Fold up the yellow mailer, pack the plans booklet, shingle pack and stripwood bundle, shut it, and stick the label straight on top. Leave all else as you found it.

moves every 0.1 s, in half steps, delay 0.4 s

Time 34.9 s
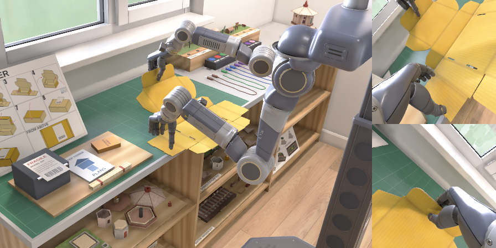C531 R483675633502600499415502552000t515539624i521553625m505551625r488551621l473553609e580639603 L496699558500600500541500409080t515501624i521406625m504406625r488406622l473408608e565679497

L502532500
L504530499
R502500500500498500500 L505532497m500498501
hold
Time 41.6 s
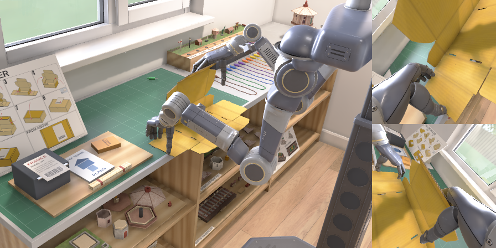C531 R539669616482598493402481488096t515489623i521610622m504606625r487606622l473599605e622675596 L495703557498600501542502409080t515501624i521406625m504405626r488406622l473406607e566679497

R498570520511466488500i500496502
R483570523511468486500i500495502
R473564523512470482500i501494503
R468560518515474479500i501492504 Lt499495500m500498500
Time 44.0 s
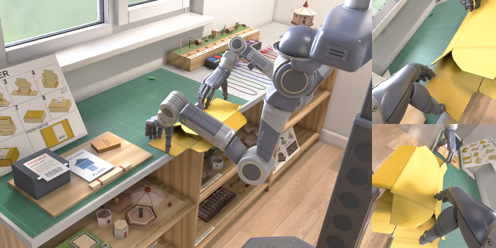C531 R543693622502600506425505434096t515488623i520602625m504605626r487606622l472604602e618672603 L494702557500600501541501409073t515496625i521408626m504408625r488406622l473406607e564679497

R529464488489526514500i502502498
R525444479491528514500i503504497 Li500499500
R515436477491530512500i502507496 Lm500497500
R501436478490532508500i502507495 L503508496498500500500
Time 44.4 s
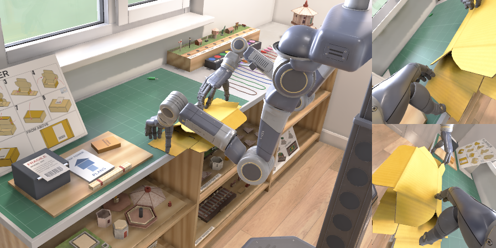C531 R546694623496600496421495438096t515486622i518603625m504609624r487609621l472606601e622674600 L494703558500600501541501409075t515498625i521407626m505408625r488406622l473406607e565679497

R487440483491532506500t500502501i501504499m500498501r500498501l500498501
R468448489493532503500t500501501i501500501r500499500l500499500
R448458495496534497500t500502501i500502500m500497501r500498501l500499501
R434466501497534495500i500496502
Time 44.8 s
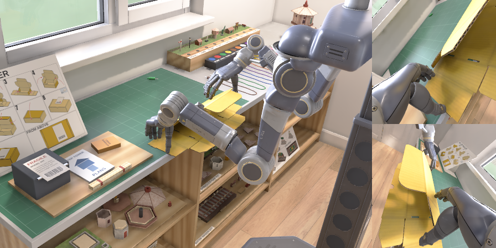C531 R549681618485598491411482458096t515486622i521606622m504609624r487609621l472606601e627677594 L494703558500600501541501409076t515499625i521406626m504408625r488406622l473406607e565679497

R432472504497534495500t500506501i499499500r500496500l500498502
R436478505499530496500t500519504i499491503m500495501 L502506498
R442486504499524494500t500503501i500495502m500495500r500495500l500497502
R446490503500522492500t500501500i500493502m500495500r500496500l500497502
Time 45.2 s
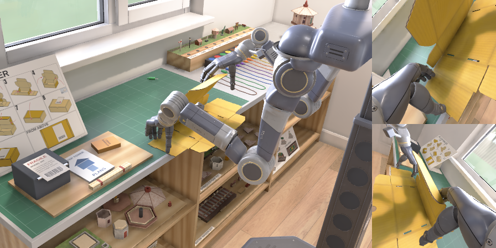C531 R540671617482598491403481483096t515487623i522610622m504606625r487607621l472605602e621675597 L494703557499600500541501409076t515498625i521406626m505407625r488406622l473406607e565679497

R453492502502518490500i500495501m500501500
R473496501503510495500t500506501i500493502m500501501r500498500
Rt500501500i500498501m500498500
Rt500498500i500501500
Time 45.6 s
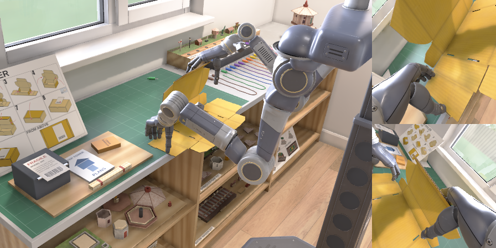C531 R526666618486599493401486505090t515497626i521603625m504601625r487602621l472601604e611670600 L494703557499600500541500409076t515498625i521406626m505407625r488406622l473406607e565679497

R502500500t500496499
R502500500t500494499i500505499m500503500r500503500l500502499 L502508498
R514502501499492504500 L502512498
R528502502498482508500t500495499i500504499m500505500r500504500l500503498 L502518498
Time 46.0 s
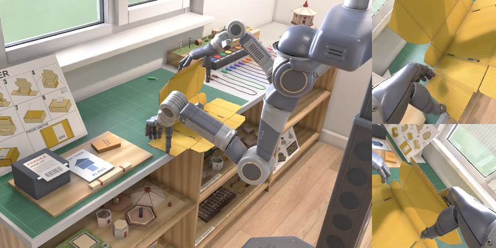C531 R521666618489599495401490511086t515498625i521597626m504601626r487600621l472599605e608668600 L494703557499600500541500409076t515498625i521406626m505407625r488406622l473406607e565679497

R534502505498478510500t500496499i500503499m500504500r500504500l500503498 L502522498
R534506505498476508500i500503499r500504500l499503498 L503526496
R541512500501476506500m500502499l499504498 L503528496
R549518498501474504500t500498499i500502499m500502499r500502500l499505497
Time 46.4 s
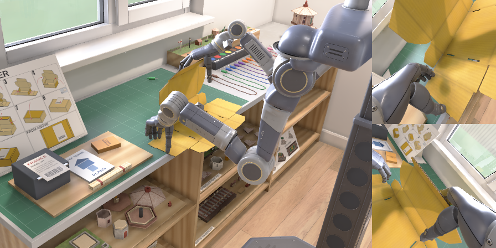C531 R523666619487599495401487507096t515491624i521602625m504602626r487602622l472601604e610669600 L494703558499600500541501409077t515499625i521406626m505408625r488406622l473406607e565679497

R552522497502474502500
R547522498502476502500t500498499i500502499m500502499r500501499l500503498
R541522500502478502500m500501500
R529518500502482500500i500500501
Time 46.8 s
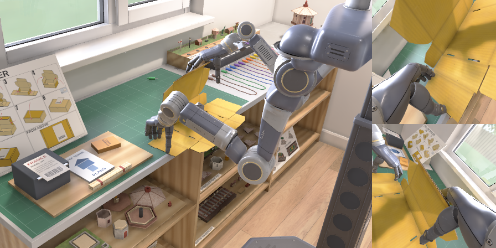C531 R532668619482598492402481489096t515488623i521606624m504606625r487607621l472602603e617672599 L494703558499600500541501409077t515500624i521407626m505408625r488406622l473406607e564679497

R502504498500498498500l499502499
R476488499498512498500t500501501i500497502m500499501r500499501l499501499
R462480498498518498500i500498501
R460480498499520496500i500498501m500499501
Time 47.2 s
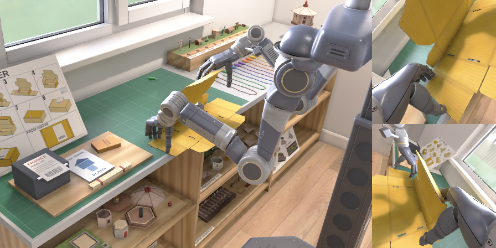C531 R543672619481598490407479471096t515486622i521608623m504608624r487608621l473604603e622675598 L494703558499600500541501409077t515500624i521407626m505409625r488406622l473406607e564679497

R464482498498518498500l500499501
R465486499498516498500t500501500r500498500l500499501
R465490499498514498500t500505502i500497501m500498500
R465492501501514496500t500502501m500496500r500497500
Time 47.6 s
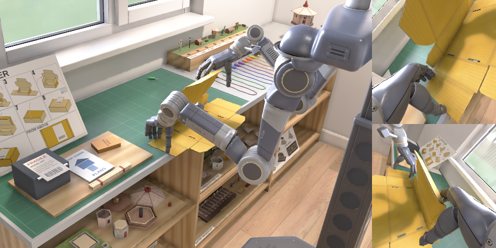C531 R537669619482598491404481481096t515487623i521606624m504607625r487607621l472604602e618673599 L494703558499600500541501409077t515500624i521407626m505409625r488406622l473406607e564679497

R465492501501514496500t500502501l500499500
R467494499501514496500
R480496500
hold
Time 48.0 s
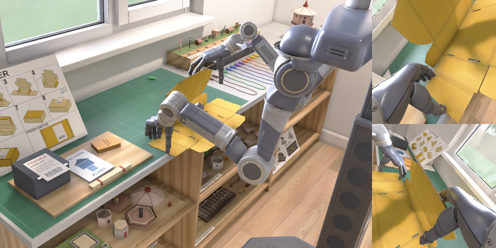C531 R529667619484598492402483493096t515490624i521603625m504605626r487605622l472602604e614671601 L494703558499600500541501409077t515500624i521407626m505409625r488406622l473406607e564679497

hold
hold
hold
Rl499504498
